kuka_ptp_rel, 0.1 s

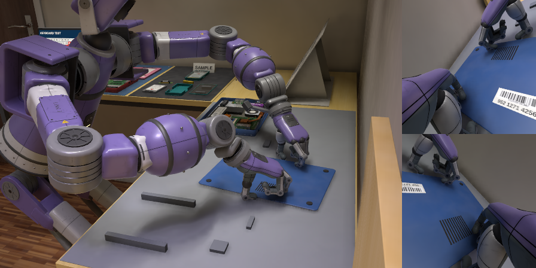R joints 107 48 -84 104 51 -52 40, 591 -116 -2, 7 3 -100, 90 43 8, 28, tips 16 17 106, 16 76 107, 6 44 75, -10 40 66. L joints 124 37 -107 88 81 -32 14, 622 67 -2, 6 -5 -100, -72 69 -8, 27, tips 16 -17 107, 16 -76 107, 6 -44 74, -10 -40 66. Torso joints 313. Base. Camera 735 -913 514, -32 86 -39, 94 33 -5

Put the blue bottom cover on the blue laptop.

R: PTP_REL {A1 0.04, A2 -0.27, A3 0.04, A4 -0.08, A5 -0.06, A6 -0.18, A7 0.13}
R: GRIP(27.5)
L: PTP_REL {A1 0.00, A2 -0.13, A3 0.00, A4 0.11, A5 -0.33, A6 -0.04, A7 0.44}
L: GRIP(27.6)
